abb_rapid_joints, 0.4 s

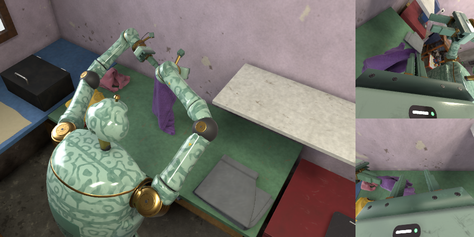R joints 141 11 -92 82 -126 79 38, 641 46 395, 79 27 -55, 32 -95 0, 49. L joints 114 34 -68 46 -77 116 -69, 637 188 350, -7 -91 -40, -83 -17 54, 4. Torso joints 194. Base. Camera -279 -676 1296, 54 44 -72, 63 -78 0
T_ROB_R: MoveAbsJ [140.6,10.9,-92.3,81.8,-126.0,78.8,38.2], vmax, fine, tool0;
T_ROB_R: g_MoveTo 49.5;
T_ROB_L: MoveAbsJ [114.1,34.4,-68.1,45.8,-76.6,116.2,-68.8], vmax, fine, tool0;
T_ROB_L: g_MoveTo 3.8;
Set_torso [194.0];
Set_base [0.0,0.0,0.0];

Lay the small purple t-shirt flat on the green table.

T_ROB_R: MoveAbsJ [138.6,22.3,-91.8,99.3,-129.8,71.6,44.5], vmax, fine, tool0;
T_ROB_L: MoveAbsJ [116.0,40.3,-66.2,52.9,-77.8,110.2,-63.0], vmax, fine, tool0;
T_ROB_L: g_MoveTo 3.1;
Set_base [-0.1,0.0,0.0];
